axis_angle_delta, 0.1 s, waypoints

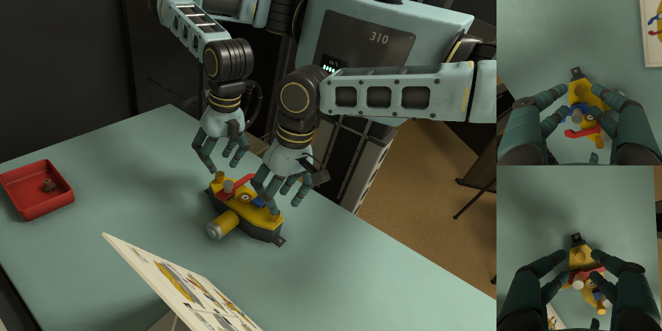R 398 -121 111, -2 -3 -100, -94 34 1, 32, tips 19 -24 131, 19 24 131, -19 23 131, -19 -23 131. L 399 40 112, 1 3 -100, 94 -35 0, 32, tips 19 24 131, 19 -24 131, -19 -23 131, -19 23 131. Base. Camera 796 229 524, -65 -45 -62, -64 76 12

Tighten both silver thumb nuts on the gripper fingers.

right position: 0.8 0.5 0.0; rotation: 0.05 -0.04 1.00 20.4; gripper: 3.1; thumb: 0.0 0.1 0.0; index: 0.0 0.0 0.0; middle: 0.0 0.0 0.0; ring: 0.0 0.1 0.0
left position: -0.9 -0.4 0.0; rotation: -0.06 0.02 1.00 20.4; gripper: 3.1; thumb: 0.0 0.0 0.0; index: 0.0 0.0 0.0; middle: 0.0 -0.1 0.0; ring: 0.0 0.0 0.0
base: 0.1 0.0 0.0
